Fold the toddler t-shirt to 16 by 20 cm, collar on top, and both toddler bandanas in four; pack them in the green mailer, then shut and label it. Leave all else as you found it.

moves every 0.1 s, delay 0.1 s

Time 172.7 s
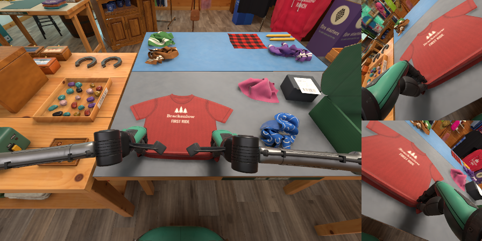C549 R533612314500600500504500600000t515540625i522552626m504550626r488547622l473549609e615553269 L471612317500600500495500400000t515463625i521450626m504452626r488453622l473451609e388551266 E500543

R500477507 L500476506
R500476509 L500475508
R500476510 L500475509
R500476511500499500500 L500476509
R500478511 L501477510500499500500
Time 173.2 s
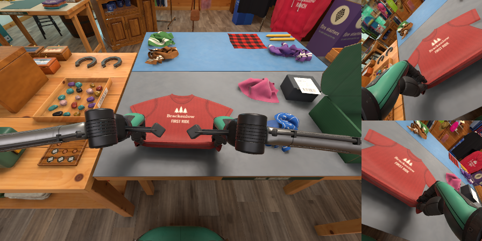C549 R533600319500600500504500600000t515540625i522552626m504550626r488547622l473549609e615548271 L471600321500600500496500400000t515463625i521450626m504452626r488453622l473451609e388546268 E500543

R501479511 L500479510
R501481511 L500480510
R500484510500499500500 L500483508
R500488508 L500487507
R500492505 L500493504
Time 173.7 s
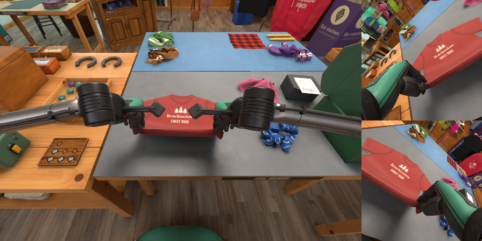C549 R533591324500600500503500600000t515540625i522552626m504550626r488547622l473549609e614545273 L471591326500600500497500400000t515463625i521450626m504452626r488453622l473451609e389543270 E500543

L500497502
hold
hold
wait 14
R500496501 L500495501
R500492503e499494503 L500491503
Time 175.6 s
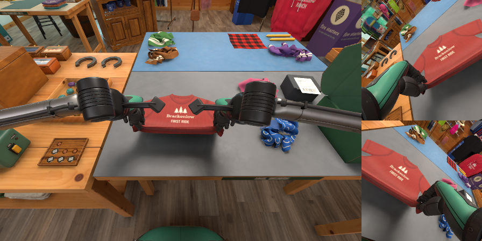C549 R533590325500600500503500600000t515540625i522552626m504550626r488547622l473549609e614545273 L471589327500600500497500400000t515463625i521450626m504452626r488453622l473451609e389543271 E500543

R500488505 L500488504500499500500
R500487505 L500488504
R500486506 L500486505
R500485505 L500484505e501491503
R500483505 L500483504
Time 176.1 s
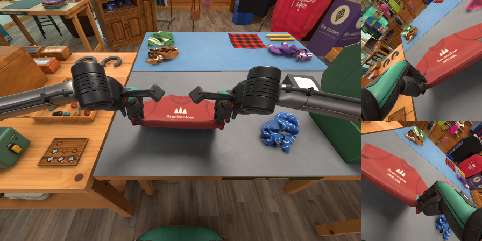C549 R533583327500600500503500600000t515540625i522552626m504550626r488547622l473549609e614542275 L471583329500600500498500400000t515463625i521450626m504452626r488453622l473451609e390541272 E500543

R500482505500499500500 L500482503
R500482505 L500482503
R500481504 L500480503500499500500
R500480503 L500479503
R500479503 L499479502
